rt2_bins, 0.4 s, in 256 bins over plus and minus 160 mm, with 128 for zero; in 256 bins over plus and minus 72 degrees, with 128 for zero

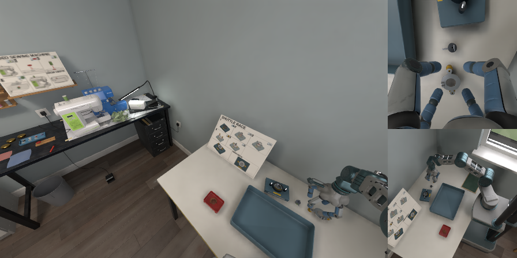R 659 -72 829, 0 1 -100, 79 -61 0, 68, tips 0 -44 158, 44 0 158, 0 43 157, -44 0 157. Base. Camera 4 220 1565, 58 53 -62, 67 -74 0

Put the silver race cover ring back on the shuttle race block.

0 129 100 111 127 128 136 146 128 128 128 128 128 128 128 128 128 128 128 128 128 128 128
